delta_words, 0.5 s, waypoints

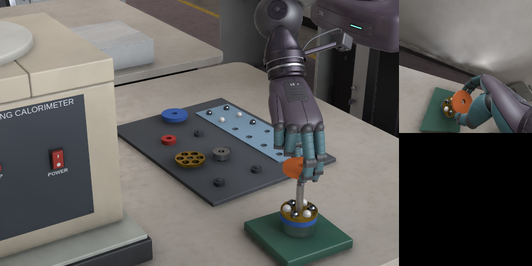R 159 489 914, 0 100 0, 18 0 -98, 51, tips 16 13 124, 24 78 125, 6 78 125, -10 43 55, -22 42 51. Base. Camera 631, 0 43 90, 100 1 0

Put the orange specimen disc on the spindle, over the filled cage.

R down 3 near 3 tipaway 0 close 15t500515498i500492499m500493499r500500500l500500500 B499499500
